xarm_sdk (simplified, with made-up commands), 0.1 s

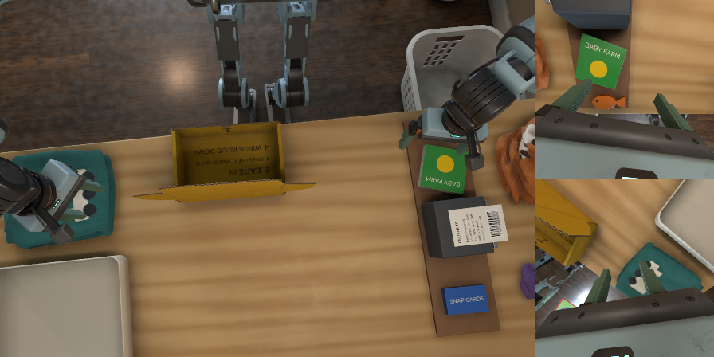R 473 -349 177, -1 20 -98, 79 -60 -13, 51. L 382 339 108, 15 -2 -99, -14 -99 -1, 110. Base. Camera 562 -17 942, -15 1 -99, 5 100 0
right.set_servo_cartesian([473.4, -349.1, 177.0, -172.5, -8.9, 51.5])
right.set_gripper_position(390)
left.set_servo_cartesian([382.4, 338.6, 107.9, -179.6, -8.8, -8.3])
left.set_gripper_position(848)
base.move(0.0, 0.0, 0.0)

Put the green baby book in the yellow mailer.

right.set_servo_cartesian([473.5, -349.0, 176.8, -172.5, -8.8, 51.5])
left.set_servo_cartesian([382.4, 338.8, 107.7, -179.6, -8.8, -8.3])
left.set_gripper_position(850)
base.move(4.9, 29.3, -0.6)
